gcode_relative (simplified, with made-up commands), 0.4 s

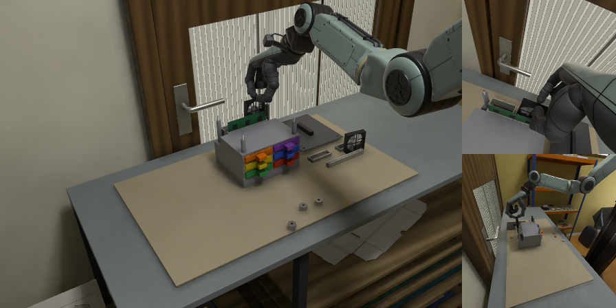R 808 148 158, -7 28 -96, 99 15 -3, 1, tips 22 41 129, 25 68 131, 8 54 76, -13 51 67. Base. Camera -179 491 654, 82 -22 -53, -29 -95 -6

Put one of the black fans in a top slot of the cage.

G91 G1 X-0.9 Y2.9 Z-5.9 A-2.8 B-0.5 C0.0 S0.3
